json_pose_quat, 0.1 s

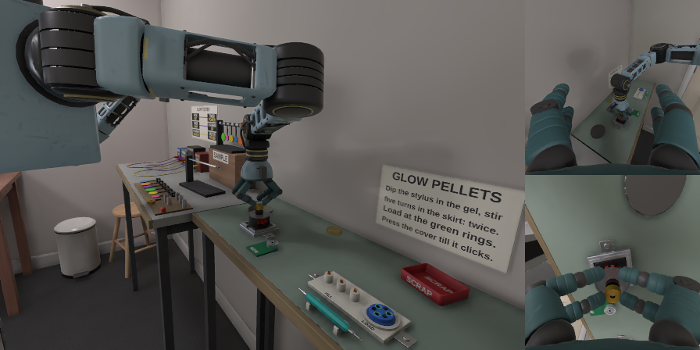R 475 -161 60, 0 -1 -100, 90 -44 1, 14, tips 19 -16 108, 19 14 107, -19 16 108, -19 -16 108. L 443 92 381, 25 -96 -13, -97 -25 -4, 112, tips 19 66 131, 19 -66 131, -19 -66 131, -19 66 131. Base. Camera -57 -646 316, 73 64 -22, 66 -75 2
{"right": {"position": [0.475, -0.161, 0.060], "rotation": [0.004, 0.850, 0.527, 0.000], "gripper": 0.014, "thumb": [0.019, -0.016, 0.108], "index": [0.019, 0.014, 0.107], "middle": [-0.019, 0.016, 0.108], "ring": [-0.019, -0.016, 0.108]}, "left": {"position": [0.443, 0.092, 0.381], "rotation": [0.394, 0.584, -0.471, 0.531], "gripper": 0.112, "thumb": [0.019, 0.066, 0.131], "index": [0.019, -0.066, 0.131], "middle": [-0.019, -0.066, 0.131], "ring": [-0.019, 0.066, 0.131]}, "base": [0.000, 0.000, 0.000]}

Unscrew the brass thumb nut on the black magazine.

{"right": {"position": [0.464, -0.159, 0.059], "rotation": [0.003, 0.662, 0.750, 0.001], "thumb": [0.019, -0.017, 0.108], "middle": [-0.019, 0.014, 0.106], "ring": [-0.019, -0.014, 0.107]}, "left": {"position": [0.443, 0.093, 0.381]}}
